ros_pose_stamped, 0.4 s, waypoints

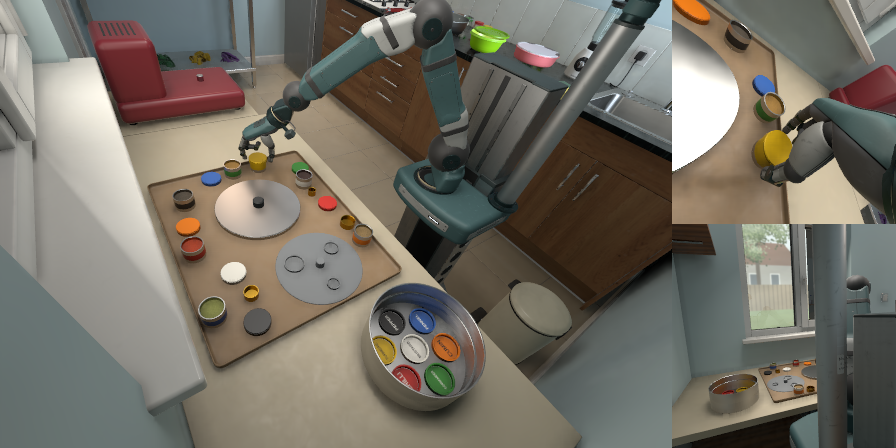R 507 -341 48, -4 -6 -100, 84 -55 0, 42, tips 15 8 124, 15 86 125, 6 44 74. Base. Camera 815 434 626, -46 -53 -71, -83 54 14
pose: {position: {x: 0.5068, y: -0.3405, z: 0.0478}, orientation: {x: 0.879, y: 0.475, z: -0.030, w: 0.016}}
gripper: {position: 0.0418}
thumb: {thumb_x: 0.0151, thumb_y: 0.0080, thumb_z: 0.1243}
index: {index_x: 0.0150, index_y: 0.0858, index_z: 0.1253}
middle: {middle_x: 0.0061, middle_y: 0.0437, middle_z: 0.0739}
base: {forward: 0.0000, left: 0.0000, turn_left: 0.000}

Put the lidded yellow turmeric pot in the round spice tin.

pose: {position: {x: 0.5067, y: -0.3405, z: 0.0478}, orientation: {x: 0.879, y: 0.475, z: -0.030, w: 0.015}}
gripper: {position: 0.0332}
thumb: {thumb_x: 0.0151, thumb_y: 0.0107, thumb_z: 0.1244}
index: {index_x: 0.0150, index_y: 0.0764, index_z: 0.1254}
middle: {middle_x: 0.0061, middle_y: 0.0431, middle_z: 0.0731}
base: {forward: 0.0004, left: 0.0000, turn_left: 0.001}
